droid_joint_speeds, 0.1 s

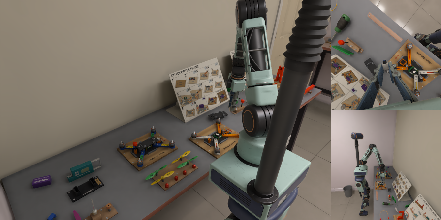R joints 29 32 -19 112 18 33 -113, 377 -341 143, 8 -8 -99, -80 59 -11, 18. Torso joints 428. Base. Camera -277 664 833, 66 -54 -53, -64 -77 -1

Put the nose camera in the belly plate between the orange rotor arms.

[0.09, -0.13, 0.32, 0.35, -0.33, -0.16, -0.80, 0.91, 0.000, 0.000, 0.000, 0.00]
